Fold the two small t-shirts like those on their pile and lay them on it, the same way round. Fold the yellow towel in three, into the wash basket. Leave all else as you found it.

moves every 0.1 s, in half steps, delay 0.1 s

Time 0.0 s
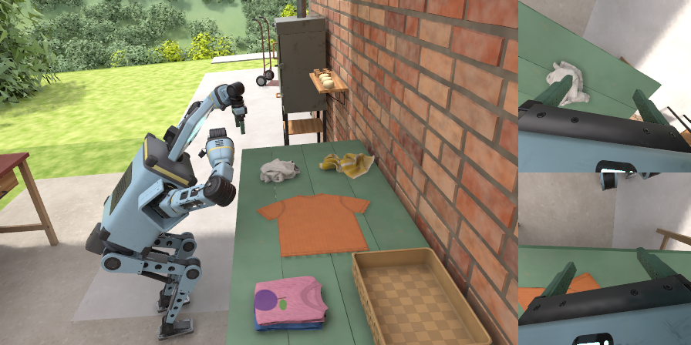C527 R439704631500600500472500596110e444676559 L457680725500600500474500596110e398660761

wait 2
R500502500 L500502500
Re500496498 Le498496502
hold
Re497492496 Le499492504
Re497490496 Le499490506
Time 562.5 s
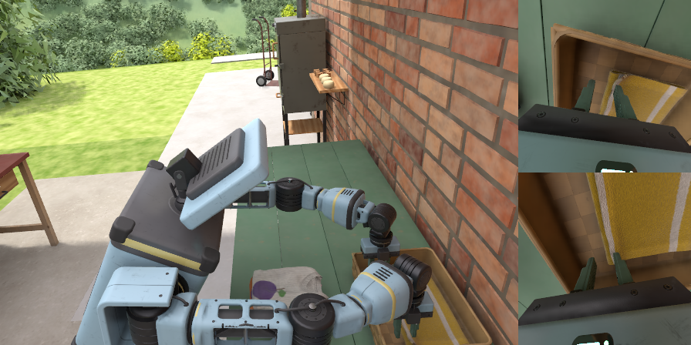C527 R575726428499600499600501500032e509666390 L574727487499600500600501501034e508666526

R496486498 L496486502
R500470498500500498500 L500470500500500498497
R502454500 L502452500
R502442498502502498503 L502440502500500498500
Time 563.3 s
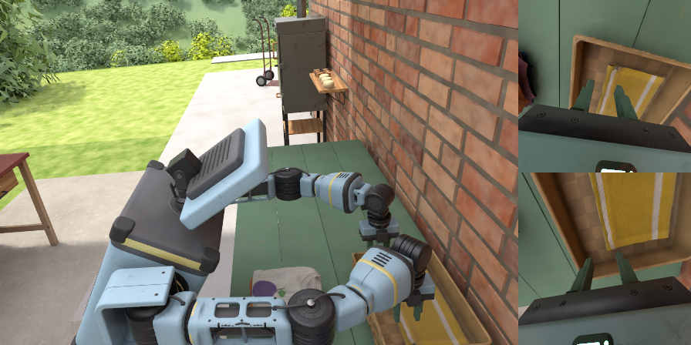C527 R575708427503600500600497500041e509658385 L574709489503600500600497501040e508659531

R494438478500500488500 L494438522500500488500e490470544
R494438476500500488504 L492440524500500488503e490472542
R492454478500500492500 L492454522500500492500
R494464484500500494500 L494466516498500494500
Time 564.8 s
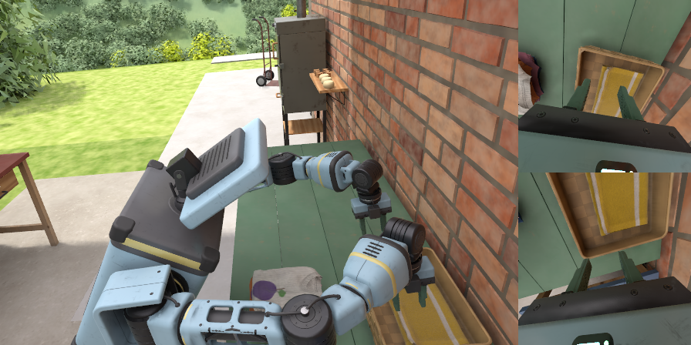C527 R573691420513599500599487500051e507650373 L572692495513599500599487501050e505650543

R490488492500500498503 L490486508502500498503
R478476480500500496508 L480472516502500496509
R464460468500500492500 L466458526500500492500
R454454462500500490506 L456450532500500490505
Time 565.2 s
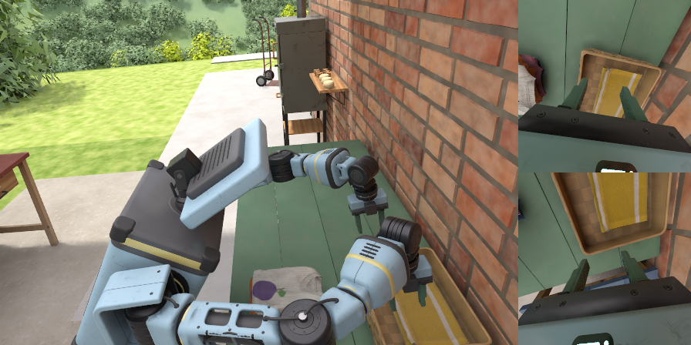C527 R570688418515599500599485500059e506649369 L569689497515599501599485500059e504649546

R450452460500500490500 L450448534500500490500
R446456460502500492506 L448454534500500492506
R444462460502500492500 L446460534500500492500e464480556
R442466462500500492505 L444464534500500492506
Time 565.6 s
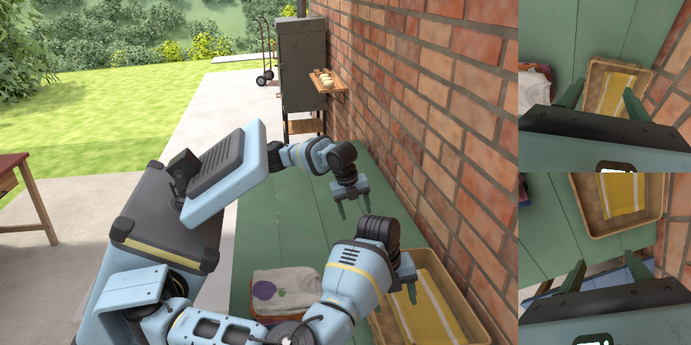C527 R560679410522597500597478500071e499646354 L560679504522597500597478501070e498646559

R438470464500500492500 L440470534500500492500
R436472466500500492506 L438472532500500492505
R434476466500500492500e454492446 L434476532500500492500
R432478468500500492506e454490452 L432478532500500492506
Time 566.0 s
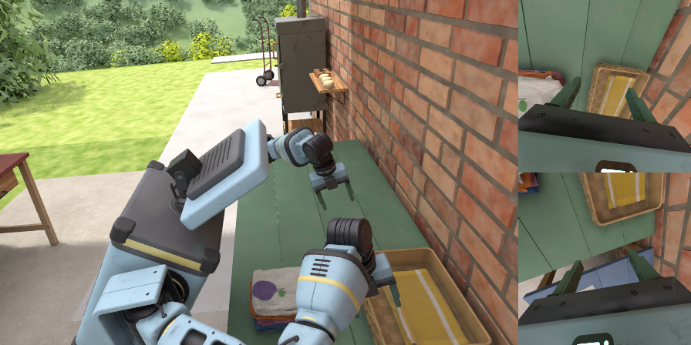C527 R547672402529596500596471500082e490645341 L547672511529596500596471501081e489643571

R428482470500500492500e450492452 L428482532500500492500
R428486472500500492500 L428488530500500492503
R440488476500500494500 L440490524502500494500
R456494482500500496500 L456494518502500496500
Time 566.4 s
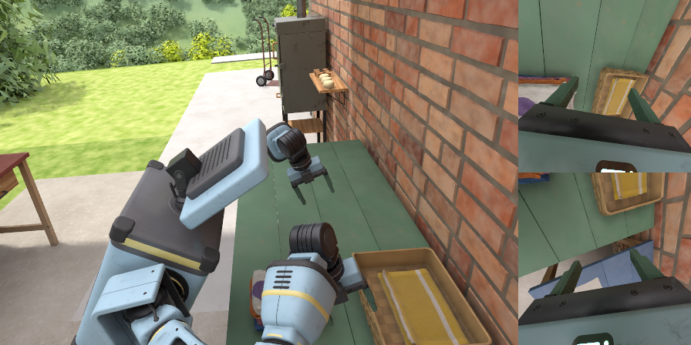C527 R532668395536593500593464500088e479644330 L531668518536593500593464501090e478643582

R480498492 L478498508
R494500498500500500503
hold
hold
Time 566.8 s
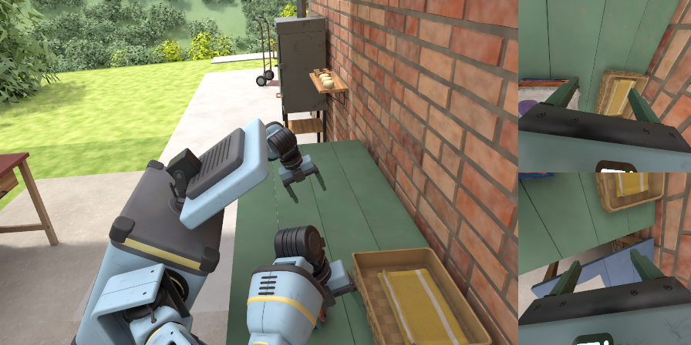C527 R526667393538592500592462500091e475644327 L525667520538593501593462500090e474643585

hold
hold
hold
hold
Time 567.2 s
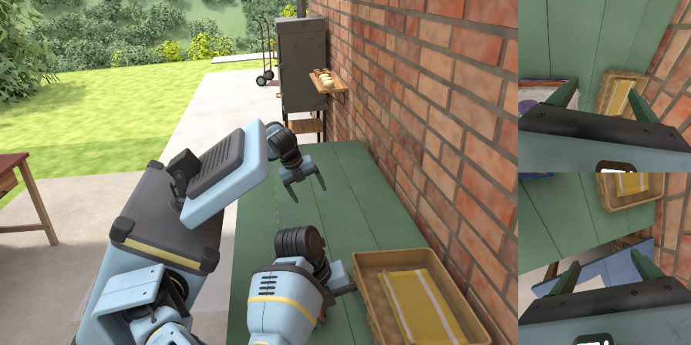C527 R526667393538592500592462500091e475644327 L525667520537593501593463500090e474643585

hold
hold
hold
hold
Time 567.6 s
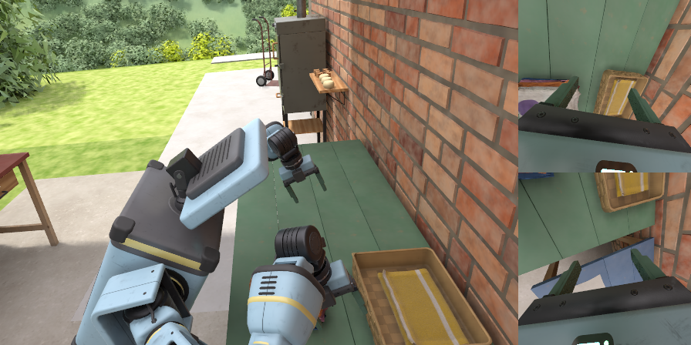C527 R526667393538592500592462500091e475644327 L526667520537593501593463500090e474643585

done
